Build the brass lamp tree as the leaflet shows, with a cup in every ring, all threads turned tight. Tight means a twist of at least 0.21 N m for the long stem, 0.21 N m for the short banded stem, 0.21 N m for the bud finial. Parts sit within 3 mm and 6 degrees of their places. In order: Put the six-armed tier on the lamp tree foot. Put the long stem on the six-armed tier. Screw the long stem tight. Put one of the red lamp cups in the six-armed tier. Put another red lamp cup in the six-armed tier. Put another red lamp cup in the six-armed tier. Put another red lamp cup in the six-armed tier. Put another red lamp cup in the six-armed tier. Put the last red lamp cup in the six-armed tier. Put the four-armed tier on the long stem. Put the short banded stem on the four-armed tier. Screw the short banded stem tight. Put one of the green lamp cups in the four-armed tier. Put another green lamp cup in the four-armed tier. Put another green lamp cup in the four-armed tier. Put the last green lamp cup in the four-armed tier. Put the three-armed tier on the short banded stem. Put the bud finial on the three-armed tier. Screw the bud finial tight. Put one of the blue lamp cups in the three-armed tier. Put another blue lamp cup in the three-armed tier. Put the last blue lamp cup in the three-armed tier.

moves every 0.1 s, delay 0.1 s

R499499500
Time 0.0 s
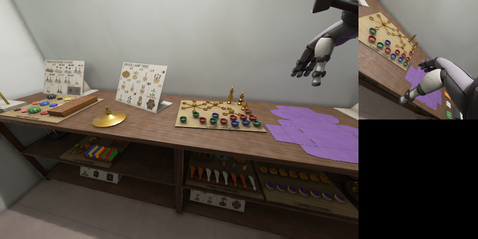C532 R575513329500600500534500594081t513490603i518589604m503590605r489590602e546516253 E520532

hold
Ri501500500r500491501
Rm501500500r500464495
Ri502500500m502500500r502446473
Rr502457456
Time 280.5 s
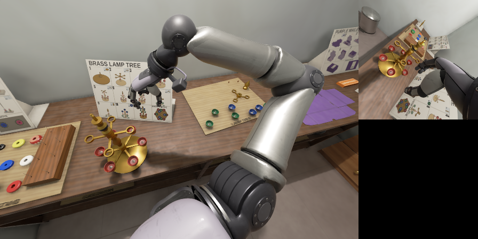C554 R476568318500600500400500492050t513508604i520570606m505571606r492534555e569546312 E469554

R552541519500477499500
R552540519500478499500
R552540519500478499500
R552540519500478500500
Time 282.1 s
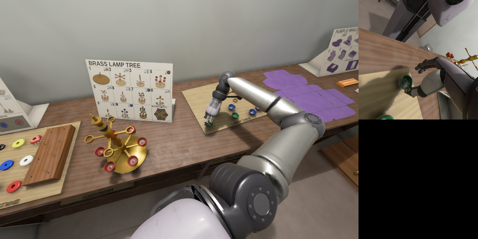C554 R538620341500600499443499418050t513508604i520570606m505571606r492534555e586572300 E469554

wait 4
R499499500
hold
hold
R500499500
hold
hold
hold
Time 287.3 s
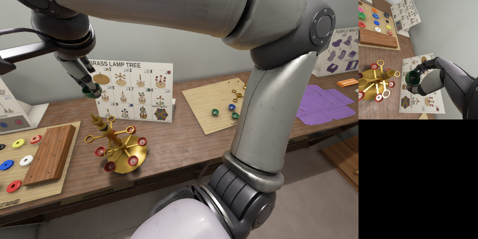C554 R444542308501600500426501567033t513516604i520562605m505561605r492536547e537517303 E469554

R454495482500524500500e443485471
R456518484500523500500e447493476
R461538485501521501500e453499481
R470554488501516501500
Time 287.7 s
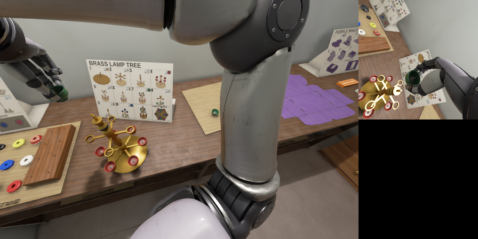C554 R429543303501600499448501585033t513516604i520562605m505561605r492536547e518510293 E469554

R479563492501511501500
R487568495500507500500e479508501
R492568497500504500500t502513498m500495499e481510505
R496562498e485510506
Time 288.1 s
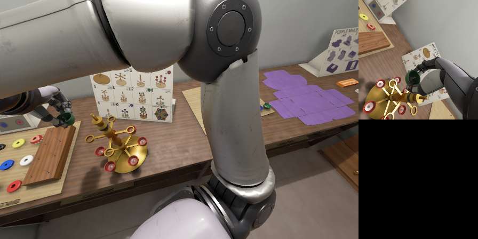C554 R422564300500600500460500591033t513516604i520562605m505561605r492536547e507512290 E469554

R499550499500501500500e488508504
R500532499
hold
hold
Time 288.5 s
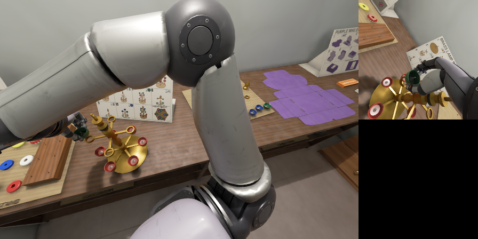C554 R421580300501600500461500592033t514516605i520562606m505561605r492536547e503515292 E469554

hold
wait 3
R501503499
R502507499
R502510500
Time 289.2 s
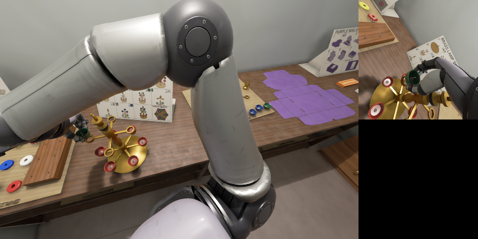C554 R421581300500600500461500592033t514516605i520562606m505561605r492536547e502515292 E469554

R501510500
R500508499
R500506499
hold
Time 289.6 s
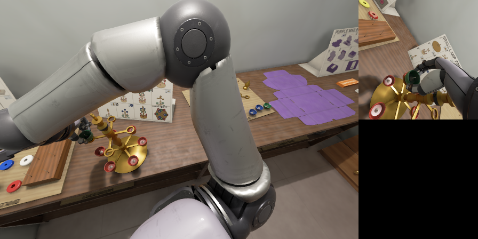C554 R422584300500600500461500592033t514516605i520562606m505561605r492536547e502515292 E469554

Rt500512498
hold
hold
hold
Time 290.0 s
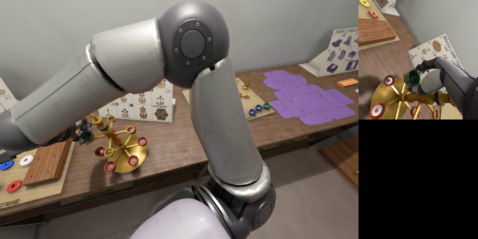C554 R422585300500600500461500592033t513516605i520562606m505561605r492536547e501515292 E469554

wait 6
Rt500506499i500497499m500498499
R501498499t499500500i500499500m500499500
R501493499t500498500i500501500m500501500
R500485499t500497500i500503500m500503500
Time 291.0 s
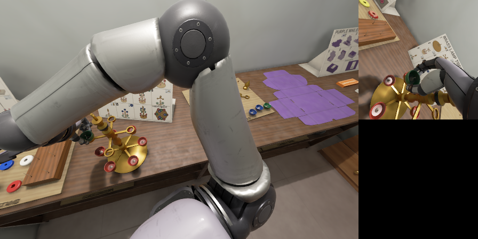C554 R422585300500600500461500592035t513514605i520563606m505562606r492536547e501515292 E469554

R500469500t500497500i500504500m500504500e509495500
R501454500t500493500i500508500m500508500r500499502e512493499
R505441502500502500500t500495500i500506500r500499504e516491497
R510435504500504500500r500499504e517490494
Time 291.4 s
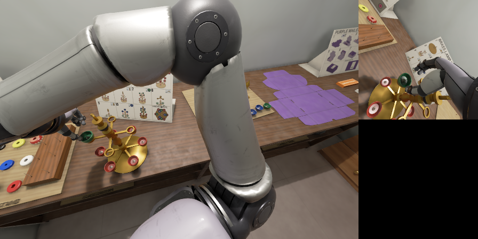C554 R422574300500600500461500592046t513509605i520569606m505568606r492535548e504514292 E469554

R519435508500508500500r500499505e521489493
R529441513500511500500r500499504
R542459519500516500500r500500503
R552479524500520500500r500500502
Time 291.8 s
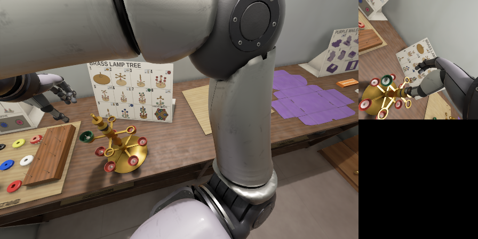C554 R429553303500600500470500595050t513508605i520571606m505571605r492534554e511510290 E469554

R558501527500523500500e540497507
R559516528500524500500e540505518
R558527528500523499500e538509521
R556532528500523499500e536509518
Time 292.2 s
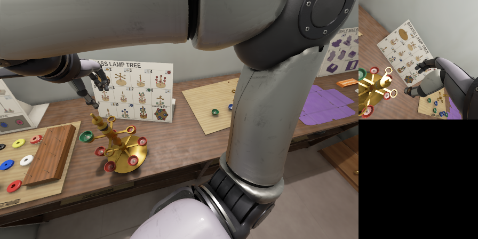C554 R448553313499600500496500600051t513508605i520571606m505571605r492534555e524508292 E469554

R556535527500522499500e535509513
R556535526500522500500e535510511
R556535526500522500500e534513512
R555534526500522500500e534520518
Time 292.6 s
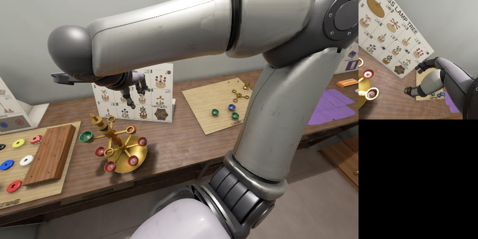C554 R468565322499600500522500598051t513508605i520571606m505571605r492534555e537512297 E469554

R555534526500522499500e534523519
R555535526500522499500e534524516
R555535526500522499500e533523512
R555535526500522499500e533524509
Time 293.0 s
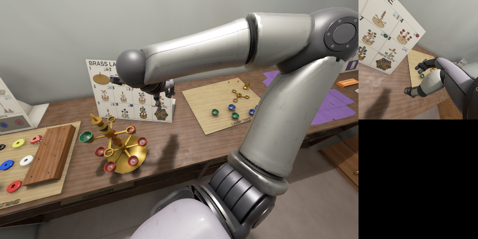C554 R487576332499600500547500588051t513508605i520571606m505571605r492534555e549519303 E469554

R555534526500522499500e533526507
R555534526500522499500e532528506
R555534526500522500500
R555534526501522499500
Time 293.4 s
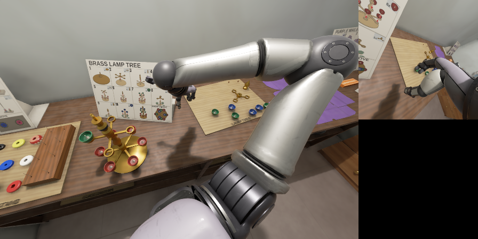C554 R506588341500600499568501573051t513508605i520571606m505571605r492534555e560528306 E469554

R555535526501522499500
R555535526501522499500e527532501
R555535526500522500500e526534500
R555535526500522500500e520529499
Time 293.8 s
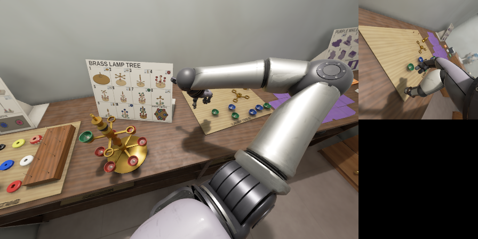C554 R524601350500600500585500553051t513508605i520571606m505571605r492534555e570538306 E469554

R555536526500522499500
R552537525501521499500
R543536521501517499500
R532533515501513499500
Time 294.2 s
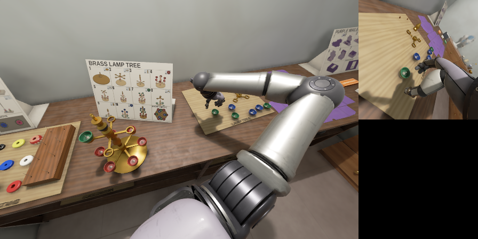C554 R543613359499600499595501530051t513508605i520571606m505571605r492534555e576547306 E469554

R518522509
R508511504
hold
hold
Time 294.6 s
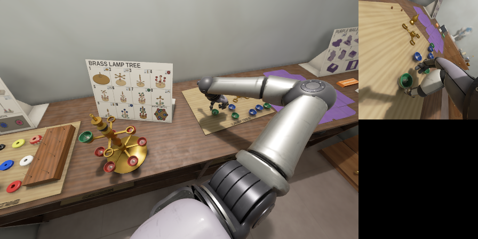C554 R549621362500600500598500522051t513508605i520571606m505571605r492534555e576550307 E469554

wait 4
R498498499
hold
hold
hold
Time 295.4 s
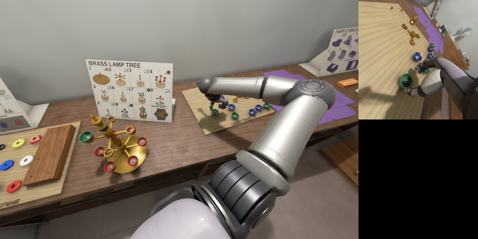C554 R549620362500600500597500522051t513508605i520571606m505571605r492534555e576550307 E469554

hold
R499509500t500505500i500495500m500495500
R499518500e498507505
R499523500i500495500m500495500
R499520500t500504500i500495500m500495500
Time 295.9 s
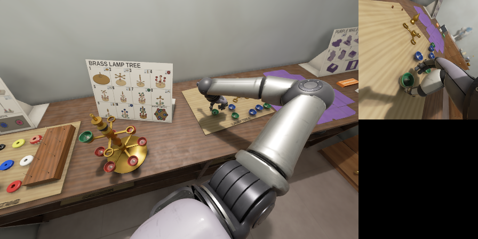C554 R549623362500600500597500522044t513511605i520567606m505567606r492534555e576551308 E469554

R499513500t500504500i500495500m500494500
Rt500504500i500494500m500495500
Rt500501500i500494500m500499500
Ri500499500m500499500
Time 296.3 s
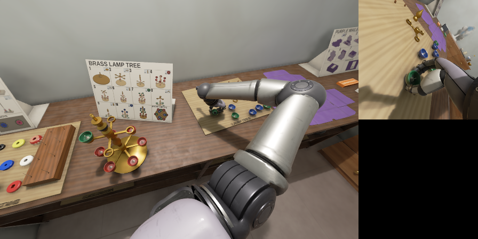C554 R549629362500600500597500522036t513514605i520562606m505562606r492534555e574552310 E469554

Rt500506499i499498499m500497499
Rt501511498i499496499m500495498r500500498
Rt501513498i499494499m500494498
R500498499m500494498r500500497
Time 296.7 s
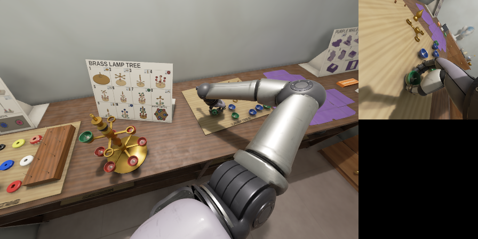C554 R549629362500600500597500522034t513514604i520561605m505561605r492534555e574552310 E469554

R500493499i499494499m500493498
R499485499r500500498
R498471499r500500498
R495458497
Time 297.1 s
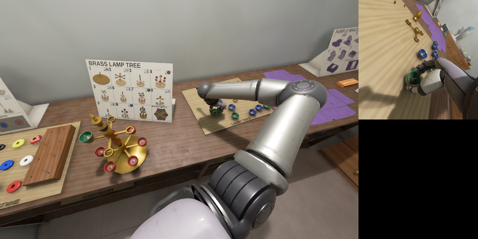C554 R549627362500600500598500522033t513515604i520560605m505561605r492534552e575552309 E469554

R488449491500498500500r500500498e506488489
R479446485500497500500e503485490
R468450477500495500500t500512498r500500498e496481494
R460456472500494500500e489476497
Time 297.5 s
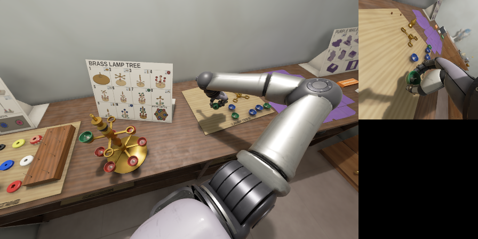C554 R545612360500600500597500524033t513515605i520560605m505561605r492534550e577548306 E469554

R454463468500493500500e483473500
R450469466499492500500r500501499e478471502
R448476464499492500500e473471503
R447480463499491500500e469471504
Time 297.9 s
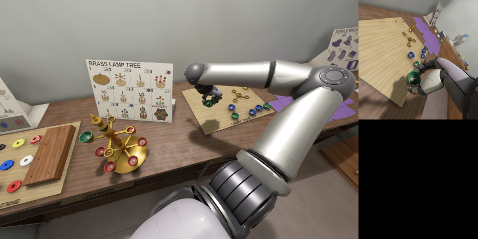C554 R531598350500600501595500531033t513515604i520560605m505561605r492534548e572539305 E469554

R446483462499491500500e465471503
R445483462499491500500r500501499e461471502
R445484462500492500500e458472501
R444484462500492500500e455473499
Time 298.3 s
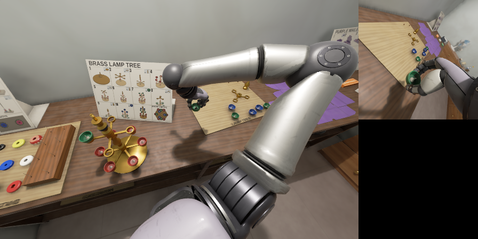C554 R513591338500600500591500541033t513515604i520560605m505561605r492535548e561529306 E469554

R444485462499491501500e454475497
R444484462499491501500e453477494
R445484462499491501500e452480492
R445484461499491501500e451483490
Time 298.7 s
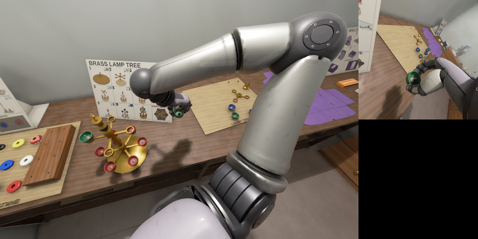C554 R495586325501600501587499550033t513515604i520560605m505561605r492536547e545520305 E469554

R444485461499491501500e451486488
R444485461499491501500
R444485462499492500500e450485474
R444485462500492500500
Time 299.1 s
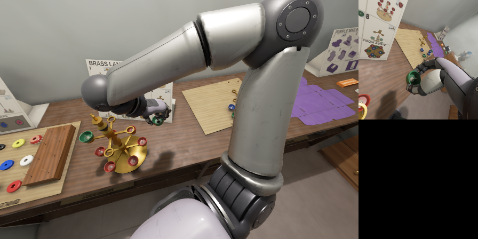C554 R477581312500600500581499559033t513515604i520560605m505561605r492536547e529514301 E469554

R444486461500491501500
R444488461500491501500e453498476
R445493461499491501500e453504478
R447499463499491500500e453508479
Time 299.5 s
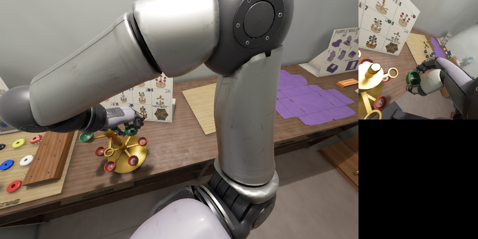C554 R459576300500600501575499566033t513515604i520560605m505561605r492536547e512510291 E469554

R458510470500493500500e461510484
R471518479500495501500
R485517489
hold
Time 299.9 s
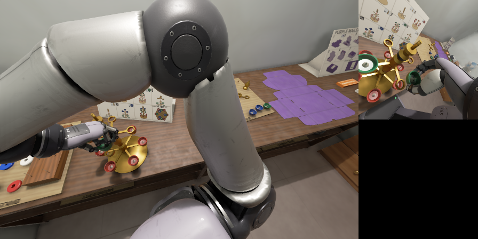C554 R444578289501600500569499573033t513515604i520560605m505561605r492536547e498514285 E469554

hold
hold
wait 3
R501500500
hold
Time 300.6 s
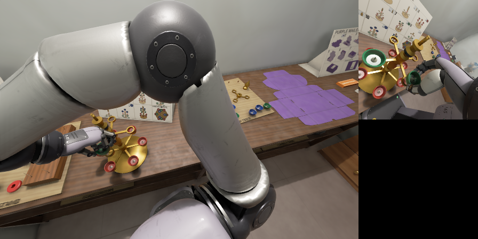C554 R442580288500600500568500573033t513515604i520560605m505561605r492536547e496514284 E469554

hold
hold
R500504501
R500508501
R500511501500500499500i500494499m500494499
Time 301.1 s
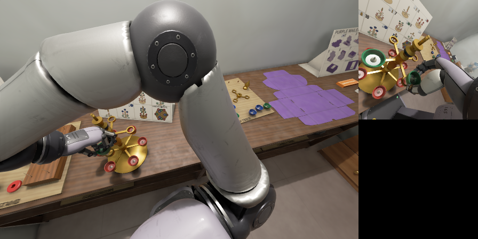C554 R442581288499600500568500573033t513515604i520560605m505561605r492536547e496514285 E469554

R500510500
R500508499
R500505499
hold
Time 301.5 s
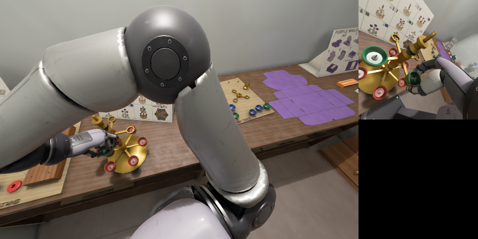C554 R442584288500600500568500573033t512515604i521560605m505561606r492536547e495515285 E469554

R500501500
hold
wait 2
Rt501506499i499497499m500497499
R500498500t500501500i500499500m500499500
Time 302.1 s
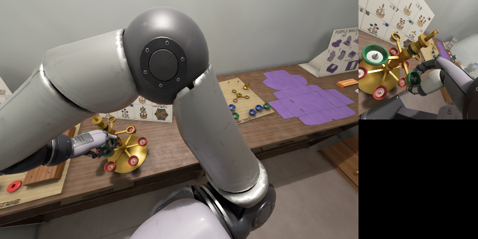C554 R442585288500600500568500573033t512515604i521560606m505561606r492536547e495515285 E469554

R500495500t500499500i500502500m500502500
R500490499t500498500i500503500m500503500
R500482499t500497500i500504500m500504500e506497500
R500474499t500493500i500509500m500508500r500499502e507496499
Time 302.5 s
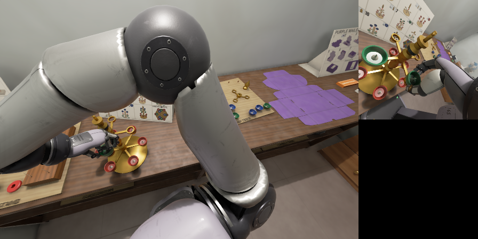C554 R442584288500600500568500573037t512513605i521562606m505563606r492536547e495515285 E469554

R500470500t500495500r500499504
R500472500r500498506
R500480499i499502500r500499505
Rr500499504
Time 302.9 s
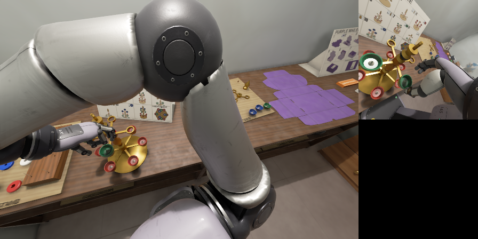C554 R442575288500600500568500573050t512507605i521570606m505570606r492534551e497513284 E469554

Rt500501500r500500503
hold
R500500500
hold
B498496500
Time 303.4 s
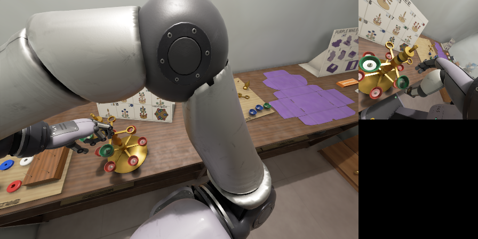C554 R442572288500600500568500573050t512508605i520571606m505571606r492534555e498513283 E469554

B494485502
B490473503
B489468503
B491474502
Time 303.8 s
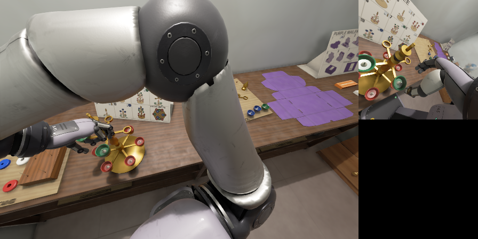C554 R443573288501600500568499573050t512508605i520571606m505571606r492534555e500513284 E469554

hold
hold
hold
hold
